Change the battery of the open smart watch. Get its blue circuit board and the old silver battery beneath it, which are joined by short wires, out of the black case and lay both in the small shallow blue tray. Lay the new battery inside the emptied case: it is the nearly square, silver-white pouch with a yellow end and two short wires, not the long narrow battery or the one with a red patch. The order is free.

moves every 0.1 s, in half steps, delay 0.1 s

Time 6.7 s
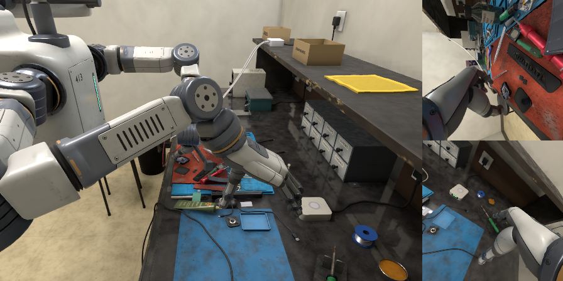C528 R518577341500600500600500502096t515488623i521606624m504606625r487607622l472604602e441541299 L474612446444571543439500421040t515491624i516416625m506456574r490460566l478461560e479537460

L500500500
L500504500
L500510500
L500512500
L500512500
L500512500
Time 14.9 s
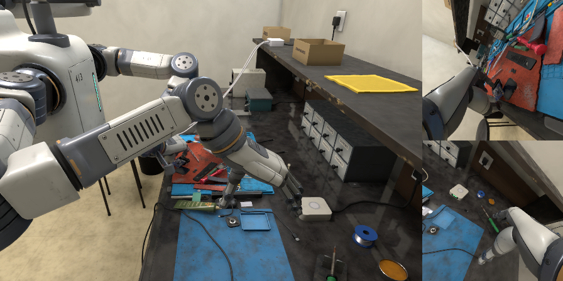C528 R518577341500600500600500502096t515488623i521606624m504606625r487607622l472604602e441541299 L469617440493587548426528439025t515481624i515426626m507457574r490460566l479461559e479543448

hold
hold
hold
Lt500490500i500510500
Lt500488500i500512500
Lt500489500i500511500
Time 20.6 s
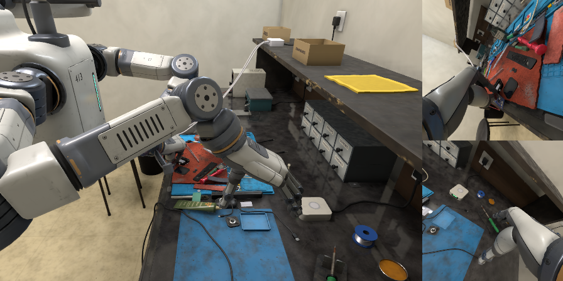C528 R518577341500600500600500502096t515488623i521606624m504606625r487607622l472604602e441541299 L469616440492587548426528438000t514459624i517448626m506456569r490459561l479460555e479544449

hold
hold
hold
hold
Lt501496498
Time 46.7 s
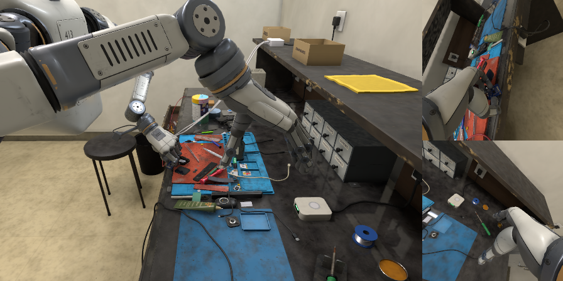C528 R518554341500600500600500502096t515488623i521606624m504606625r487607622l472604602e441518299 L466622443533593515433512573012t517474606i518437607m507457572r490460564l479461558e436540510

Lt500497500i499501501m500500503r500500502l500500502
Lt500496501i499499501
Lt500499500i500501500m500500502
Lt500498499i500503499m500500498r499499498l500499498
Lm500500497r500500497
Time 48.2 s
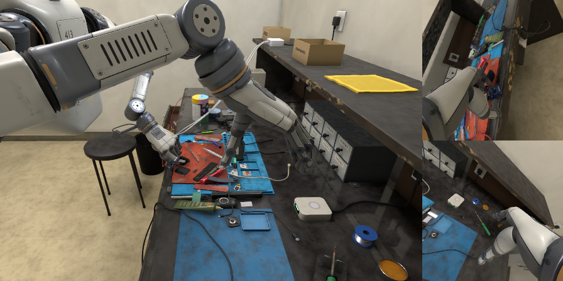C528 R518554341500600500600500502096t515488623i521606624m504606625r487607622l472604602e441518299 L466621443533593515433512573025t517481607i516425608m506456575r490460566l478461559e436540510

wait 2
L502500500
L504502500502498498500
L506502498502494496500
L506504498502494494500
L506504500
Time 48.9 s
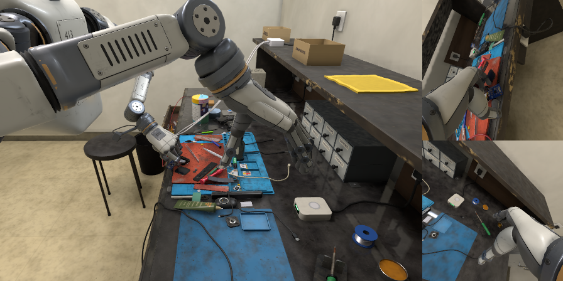C528 R518554341500600500600500502096t515488623i521606624m504606625r487607622l472604602e441518299 L467621443535592517431513571025t517481607i516425608m506456575r490460566l478461559e436542509

L504506500
L502510500
L500510500
L500500500
hold
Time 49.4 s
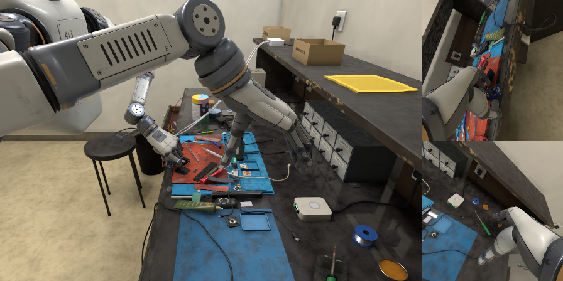C528 R518554341500600500600500502096t515488623i521606624m504606625r487607622l472604602e441518299 L467623443535592517431513571025t517481607i516426608m506456575r490460566l478461559e437542509

hold
hold
hold
hold
hold
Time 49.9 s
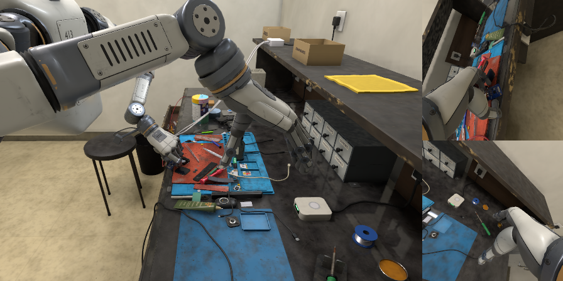C528 R518554341500600500600500502096t515488623i521606624m504606625r487607622l472604602e441518299 L467623443535592517431513571025t517481607i516425608m506456575r490460566l478461559e437542509

hold
hold
hold
hold
Lt501492500i501508500
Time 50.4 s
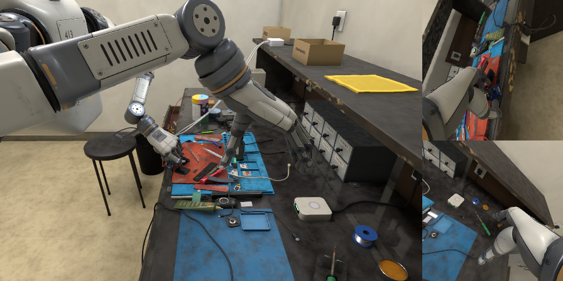C528 R518554341500600500600500502096t515488623i521606624m504606625r487607622l472604602e441518299 L467623443535592517431513571025t517481607i516425608m506456575r490460566l478461559e437542509

Lt500496500i500502500
Lt500497499i501503499m500500497r500500498l501500498
Lt500498499i501503499r500500497l501500497
Lm500500497
Lt500502500i500501500m500501500r500500499l500500499
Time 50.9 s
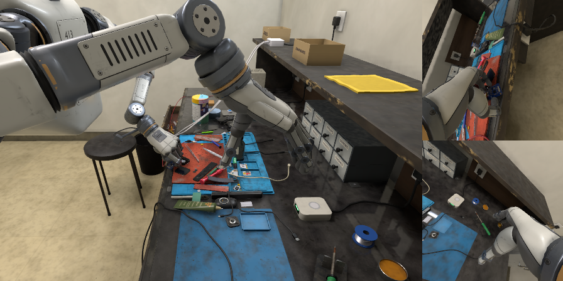C528 R518554341500600500600500502096t515488623i521606624m504606625r487607622l472604602e441518299 L467623443535592517431513571016t517475606i518432607m506456572r490460563l479461557e437542509

Lt500502500m500500503r500500503l500500503
Lt500499500i500502500m500500501r500500502l500500502
Lt500496499i500504499m500500497r499499498l500499499
Lt500499501i500500501m500500499r500500499l500500499
L498502500i500500501m500500502r500500501l500500501
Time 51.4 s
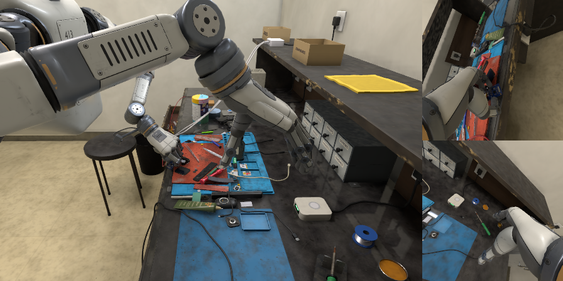C528 R518554341500600500600500502096t515488623i521606624m504606625r487607622l472604602e441518299 L467623443535592517431513571015t517475606i517433607m506456571r490459563l479460557e437542509

Lt500497499i500502499m500500501r500500501l500500501
Li500504499m500500497r500500497l500499498
Lm500500497r500500497l501500497
Lm500500497r500500497l501499498
Lt501497500m500500497r500500497l500499498
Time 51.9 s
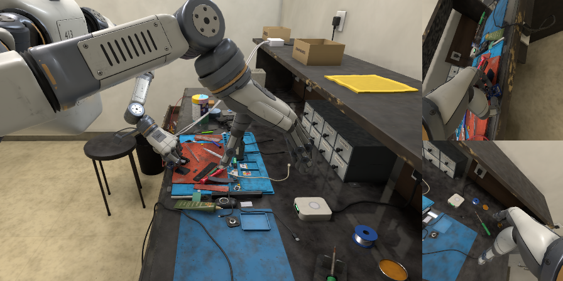C528 R518554341500600500600500502096t515488623i521606624m504606625r487607622l472604602e441518299 L467623443535592517431513571014t517474606i517433607m506456570r490460562l479460556e436542509

Li501504499l500500498
Lm500500497r500499498l500500498
Lm500500497r500499498l500499498
L502502502
hold
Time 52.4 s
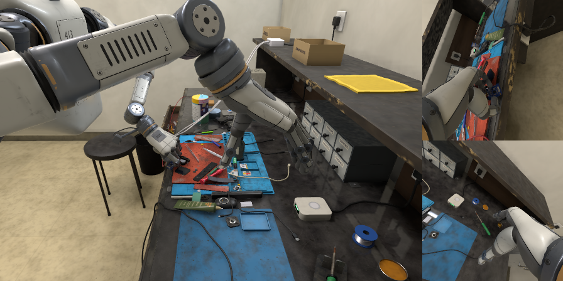C528 R518554341500600500600500502096t515488623i521606624m504606625r487607622l472604602e441518299 L467622443535592517431513571014t517474606i518433607m506456566r490459558l478459553e436542509

Lt500497499m500499499r499499499
hold
hold
L500500500
hold
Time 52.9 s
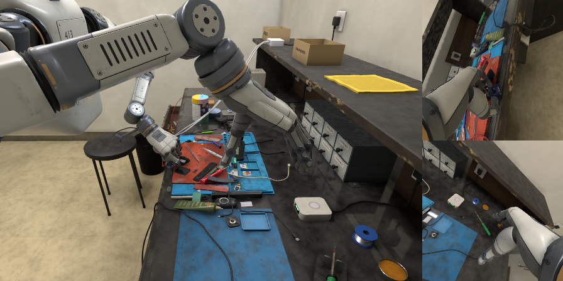C528 R518554341500600500600500502096t515488623i521606624m504606625r487607622l472604602e441518299 L467622443535592517431513571014t517474606i518434607m506455564r490458557l478459553e436542509

L500500500
L500498500
hold
L500498500
L500498500
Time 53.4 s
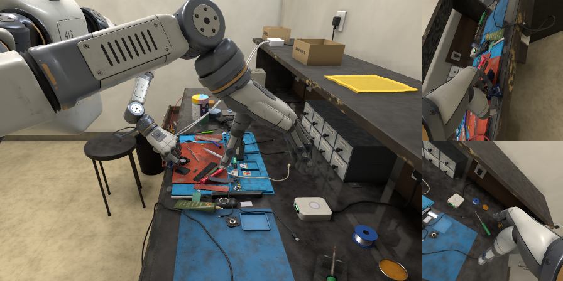C528 R518554341500600500600500502096t515488623i521606624m504606625r487607622l472604602e441518299 L467622443535592517431513571014t517473606i518434607m506455564r490458557l478459553e436542509

L500498500
hold
hold
L502488500
L506478502
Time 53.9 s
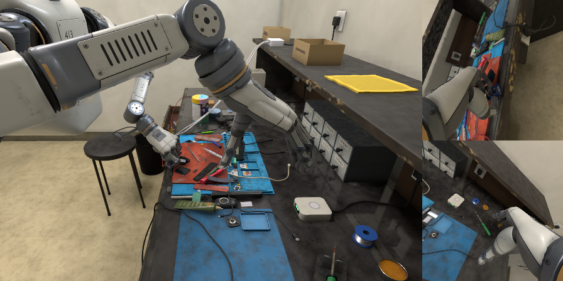C528 R518554341500600500600500502096t515488623i521606624m504606625r487607622l472604602e441518299 L467621443535592517431513571014t517473606i518434607m506455564r490458557l478459553e436542509

L514472504498498504500
L518470504496496508500
L518470502494498510500
L520470503494498512500
L520468501492496514500
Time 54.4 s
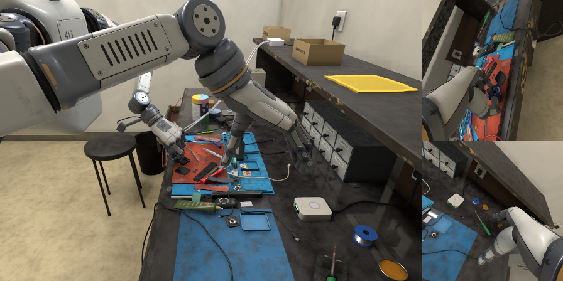C528 R518554341500600500600500502096t515488623i521606624m504606625r487607622l472604602e441518299 L471613444528595514429511569014t517473606i518434607m506455564r490458557l478459553e435535513

L518468498492494514500
L516472498494494514500
L514476496494494512500
L508484498496496508500
hold
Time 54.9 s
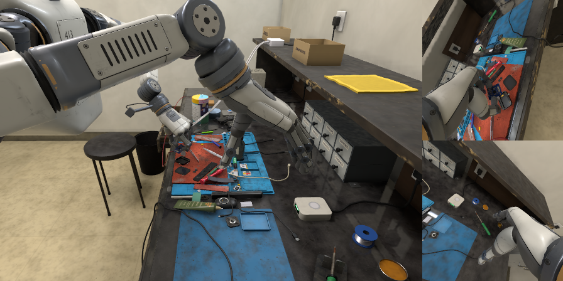C528 R518554341500600500600500502096t515488623i521606624m504606625r487607622l472604602e441518299 L475606443517598509425507565014t517473606i518434607m506455564r490458557l478459553e436529514

hold
hold
hold
hold
hold
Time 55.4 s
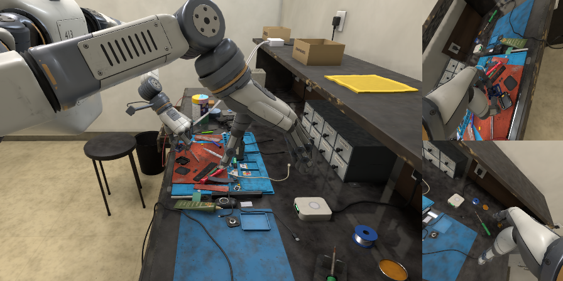C528 R518554341500600500600500502096t515488623i521606624m504606625r487607622l472604602e441518299 L474606443516598509425507565014t517473606i518434607m506455564r490458557l478459553e436529514

L510500486498498500500
L523498471496494504500
L537498455494492506500e557510470
L548496443492490508500
L554496433492488508500
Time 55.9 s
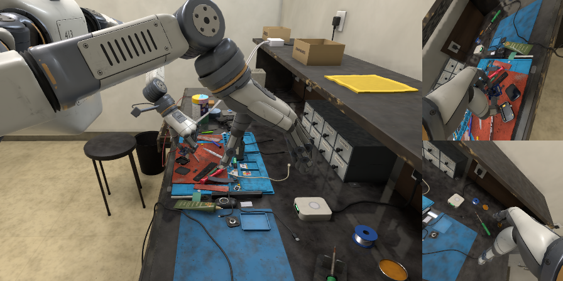C528 R518554341500600500600500502096t515488623i521606624m504606625r487607622l472604602e441518299 L482606433512599505421506561014t517473606i518434607m506455564r490458557l478459553e447531508

L556496432490486508500
L556496430490486508500
L558496430490486508500e558508438
L558496430490486508500
L556496432490486508500
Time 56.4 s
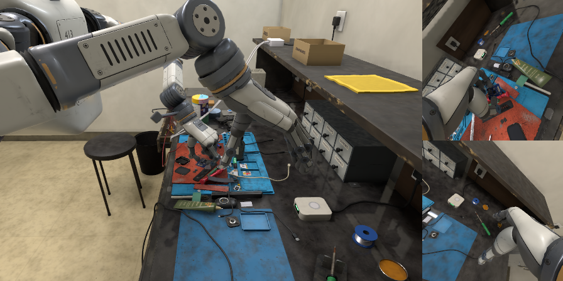C528 R518554341500600500600500502096t515488623i521606624m504606625r487607622l472604602e441518299 L497605414504600497413505549014t517473606i518434607m506455564r490458557l478459553e463535492

L556498430492484508500
L556502430494484506500
L554504429494484504500
L556506430494482502500e526510421
L556504430494482502500
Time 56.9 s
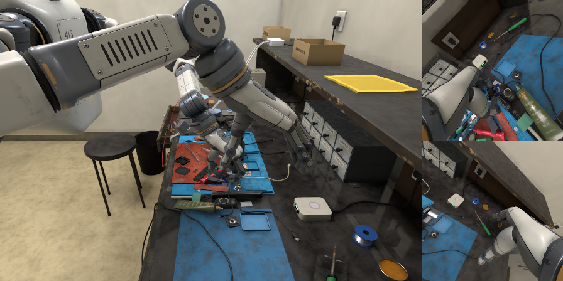C528 R518554341500600500600500502096t515488623i521606624m504606625r487607622l472604602e441518299 L510605397498600491407502537014t517473606i518434607m506455564r490458557l478459553e470538476

L556504430494482502500
L552504435494484502500
L548504439494484502500
L537508451496488502500
L529514463498492500500
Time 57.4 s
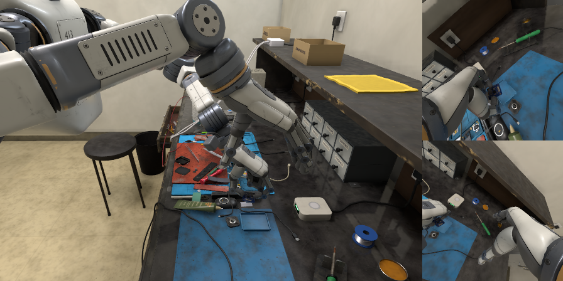C528 R518554341500600500600500502096t515488623i521606624m504606625r487607622l472604602e441518299 L525607377497599485402500521014t517473606i518434607m506455564r490458557l478459553e473541449

L521518477e487518458
L512518484
L506514492
hold
hold
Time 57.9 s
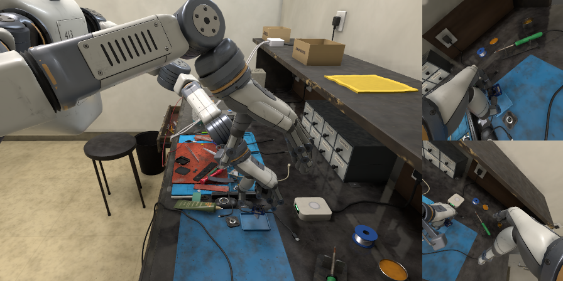C528 R518554341500600500600500502096t515488623i521606624m504606625r487607622l472604602e441518299 L528611373497599485402500519014t517473606i518434607m506455564r490458557l478459553e471544442

hold
hold
hold
hold
hold
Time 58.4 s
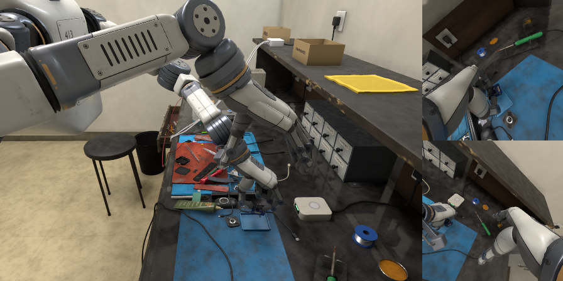C528 R518554341500600500600500502096t515488623i521606624m504606625r487607622l472604602e441518299 L528611373497599485402500519014t517473606i518434607m506455564r490458557l478459553e471544442

hold
hold
hold
hold
hold
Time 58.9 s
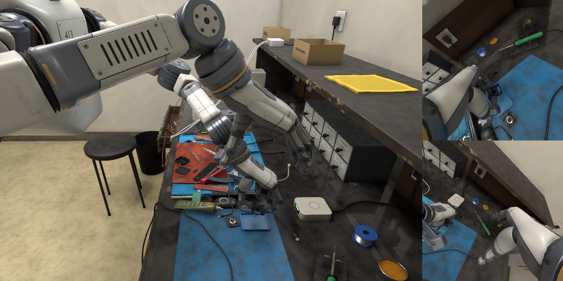C528 R518554341500600500600500502096t515488623i521606624m504606625r487607622l472604602e441518299 L528611373497599485402500519014t517473606i518434607m506455564r490458557l478459553e471544442

hold
hold
hold
hold
hold
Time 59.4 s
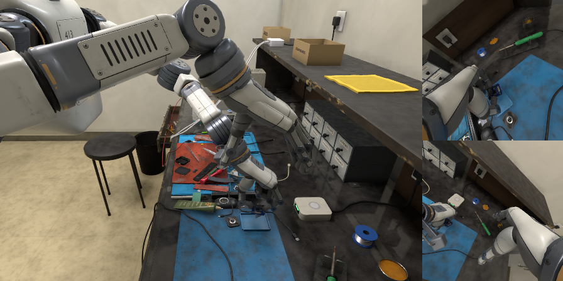C528 R518554341500600500600500502096t515488623i521606624m504606625r487607622l472604602e441518299 L528611373497599485402500519014t517473606i518434607m506455564r490458557l478459553e471544442

hold
hold
hold
hold
hold
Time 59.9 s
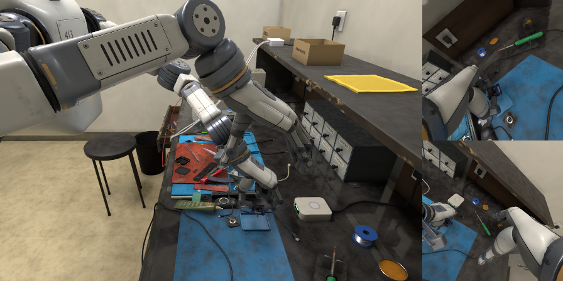C528 R518554341500600500600500502096t515488623i521606624m504606625r487607622l472604602e441518299 L528611373497599485402500519014t517473606i518434607m506455564r490458557l478459553e471544442

hold
hold
hold
hold
Lt502497499
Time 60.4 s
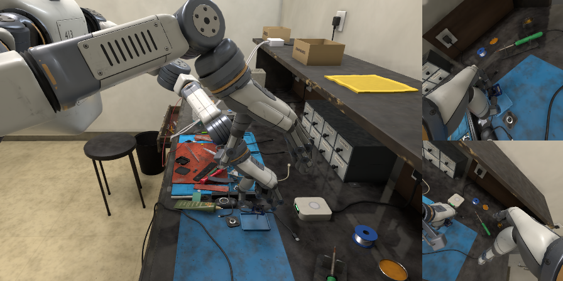C528 R518554341500600500600500502096t515488623i521606624m504606625r487607622l472604602e441518299 L528611373497599485402500519014t517473606i518434607m506455564r490458557l478459553e471544442

hold
hold
hold
hold
hold
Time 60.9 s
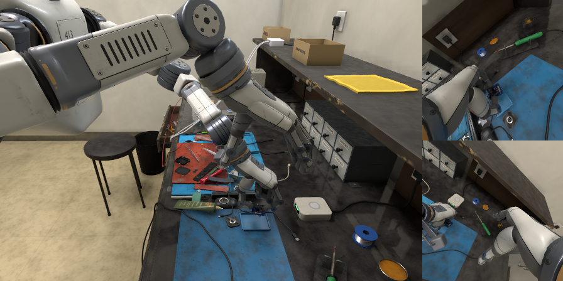C528 R518554341500600500600500502096t515488623i521606624m504606625r487607622l472604602e441518299 L528611373497599485402500519014t519473606i518434607m506455564r490458557l478459553e471544442

hold
hold
Lt499497498
hold
hold
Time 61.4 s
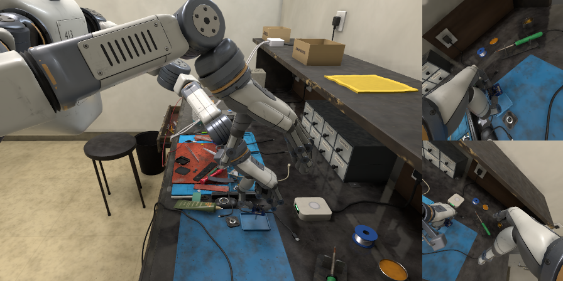C528 R518554341500600500600500502096t515488623i521606624m504606625r487607622l472604602e441518299 L528611373497599485402500519014t518473606i518433608m506455564r490458557l478459553e471544442

hold
hold
hold
L500504498500498500500
L500508498500496500500
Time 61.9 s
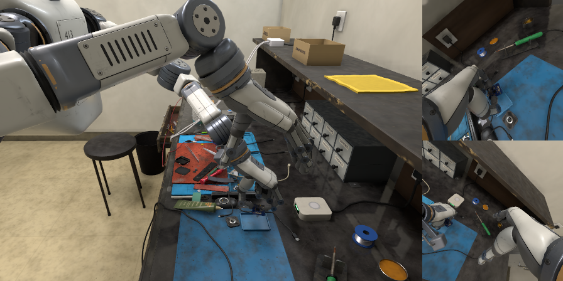C528 R518554341500600500600500502096t515488623i521606624m504606625r487607622l472604602e441518299 L528611373498599485402500519014t518473606i518433608m506455564r490458557l478459553e471544442

L498512498500496500500
L498512498500494500500
L500510496500494500500
L500510496500496500500
L498512500500496500500
